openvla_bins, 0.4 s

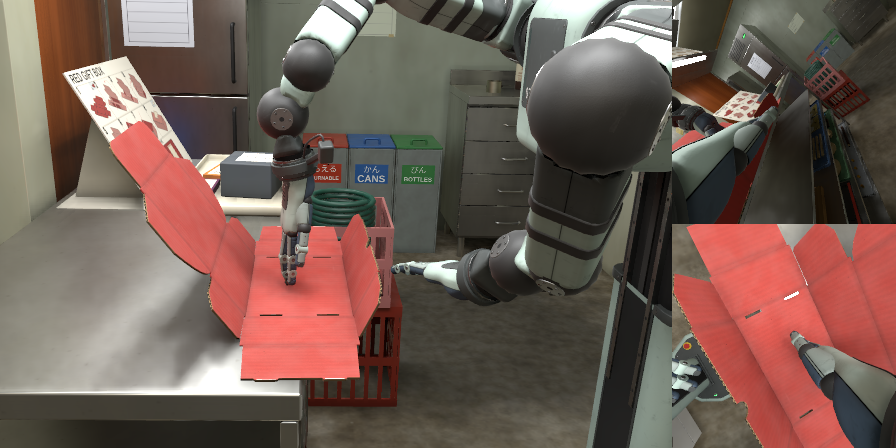R -2 27 965, 73 56 40, -63 77 8, 24, tips 46 87 62, 22 121 82, 4 126 86, -15 122 82. L 139 124 881, -18 80 57, 41 59 -70, 24, tips 47 -87 62, 23 -121 81, 4 -127 88, -18 -122 81. Base. Camera 1244, 2 -95 -31

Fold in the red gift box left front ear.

128 128 128 128 128 128 89 128 128 128 128 128 128 127 130 128 128 128 128 113 158 73 119 174 142 76 128 128 128 128 128 128 128 128 128 129 127 128 128 128 128
